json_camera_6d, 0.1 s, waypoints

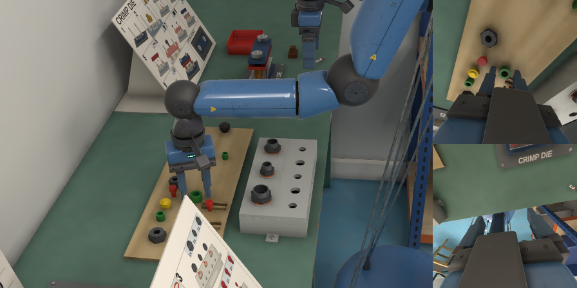R 235 -224 1609, 8 83 55, 21 -56 80, 94. L -44 99 1361, 9 83 55, 99 -15 7, 39. Base. Camera 857, -8 -83 -55
{"right": {"position": [0.235, -0.224, 1.609], "rotation": [-0.975, -0.047, 0.219, 0.207, -0.559, 0.803], "gripper": 0.094}, "left": {"position": [-0.044, 0.099, 1.361], "rotation": [-0.147, -0.540, 0.829, 0.985, -0.153, 0.074], "gripper": 0.039}, "base": [0.000, 0.000, 0.000]}

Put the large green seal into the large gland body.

{"right": {"position": [0.235, -0.224, 1.609], "rotation": [-0.975, -0.047, 0.219, 0.207, -0.559, 0.803], "gripper": 0.094}, "left": {"position": [-0.044, 0.102, 1.363], "rotation": [-0.142, -0.540, 0.830, 0.987, -0.146, 0.073], "gripper": 0.039}, "base": [0.000, 0.000, 0.000]}
